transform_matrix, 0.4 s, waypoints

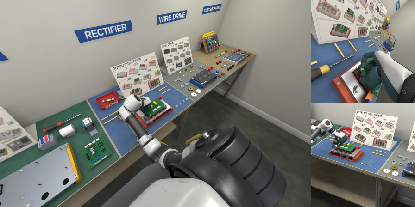R 498 -320 82, 4 -8 -100, 43 -90 9, 0, tips 15 37 106, 25 55 108, 7 44 65, -10 42 58, -22 41 52. Base. Head -40 48. Camera 51 -54 699, 51 -43 -74, -64 -77 0
matrix: 0.900 0.435 0.039 0.498 0.437 -0.896 -0.083 -0.320 -0.001 0.091 -0.996 0.082; gripper: 0.000; thumb: 0.015 0.037 0.106; index: 0.025 0.055 0.108; middle: 0.007 0.044 0.065; ring: -0.010 0.042 0.058; little: -0.022 0.041 0.052
base: 0.000 0.000 0.000
head: -0.696 0.835

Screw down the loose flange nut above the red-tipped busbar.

matrix: 0.911 0.411 0.036 0.500 0.412 -0.907 -0.084 -0.318 -0.002 0.091 -0.996 0.083; thumb: 0.018 0.039 0.104; index: 0.020 0.052 0.106; little: -0.021 0.041 0.052
